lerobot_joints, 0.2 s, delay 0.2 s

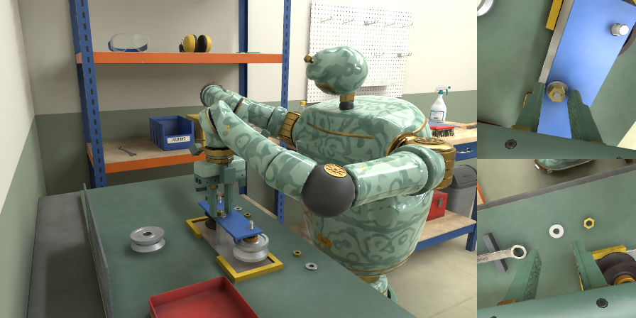R joints 130 47 -99 134 -100 102 -126, 359 -163 115, -1 1 -100, 2 100 1, 40. L joints 101 10 -70 89 142 -141 -133, 497 12 115, 0 0 -100, -100 -9 0, 29. Torso joints 234. Base. Camera 822 716 446, -45 -85 -26, -88 47 0
{"right_j1.pos": 130.5, "right_j2.pos": 46.9, "right_j3.pos": -99.4, "right_j4.pos": 134.1, "right_j5.pos": -99.7, "right_j6.pos": 102.1, "right_j7.pos": -125.6, "right_grip.pos": 36, "left_j1.pos": 100.6, "left_j2.pos": 10.5, "left_j3.pos": -70.4, "left_j4.pos": 88.8, "left_j5.pos": 142.1, "left_j6.pos": -140.7, "left_j7.pos": -133.1, "left_grip.pos": 27, "t1.pos": 234.3, "forward.pos": 0.0, "left.pos": 0.0, "turn_left.pos": 0.0}

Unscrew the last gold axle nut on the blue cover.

{"right_j1.pos": 130.4, "right_j2.pos": 46.9, "right_j3.pos": -99.5, "right_j4.pos": 134.1, "right_j5.pos": -99.7, "right_j6.pos": 102.1, "right_j7.pos": -125.7, "right_grip.pos": 36, "left_j1.pos": 100.1, "left_j2.pos": 10.3, "left_j3.pos": -69.9, "left_j4.pos": 88.7, "left_j5.pos": 142.0, "left_j6.pos": -141.3, "left_j7.pos": -139.5, "left_grip.pos": 0, "t1.pos": 234.3, "forward.pos": 0.0, "left.pos": 0.0, "turn_left.pos": 0.0}
